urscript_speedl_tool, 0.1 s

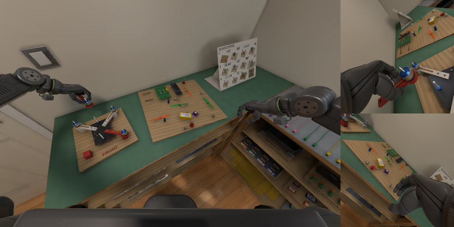R 324 390 300, 0 100 0, -49 0 87, 27, tips 13 19 105, 20 59 105, 5 59 105, -8 34 55, -18 32 50. L -435 407 424, 2 100 3, -63 4 -77, 14, tips 13 -27 103, 19 -54 104, 5 -53 104, -8 -35 47, -18 -35 43. Base. Head 0 50. Camera 563, 0 77 64, 100 0 0

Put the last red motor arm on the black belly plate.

speedl(in_tool([0.000, 0.000, 0.000, 0.00, 0.00, 0.00]), a=5) # right
rq_move(170) # right
set_thumb([0.000, 0.000, 0.000]) # right
set_index([0.000, 0.000, 0.000]) # right
set_middle([0.000, 0.000, 0.000]) # right
set_ring([0.000, 0.000, 0.000]) # right
set_little([0.000, 0.000, 0.000]) # right
speedl(in_tool([0.000, 0.000, 0.000, 0.00, 0.00, 0.00]), a=5) # left
rq_move(255) # left
set_thumb([0.000, 0.000, 0.000]) # left
set_index([0.000, 0.000, 0.000]) # left
set_middle([0.000, 0.000, 0.000]) # left
set_ring([0.000, 0.000, 0.000]) # left
set_little([0.000, 0.000, 0.000]) # left
set_base([-0.148, 0.169, 0.35])
set_head([0.00, 0.00])
